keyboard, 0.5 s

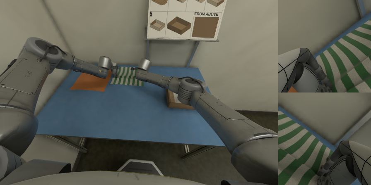R 30 597 694, 0 100 7, 8 -7 99, 0, tips 16 33 133, 23 46 133, 6 48 134, -11 51 131. L -203 597 713, 1 100 6, -8 6 -100, 0, tips 15 -29 133, 21 -36 128, 7 -47 72, -11 -45 63. Base. Head 5 50. Camera 1414, 0 77 64, 100 0 0

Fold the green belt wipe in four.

R> r2 thumb 0 2 -1 L> a1 r5 thumb -4 31 12 index -7 -45 22 middle 0 0 5 ring 0 0 5
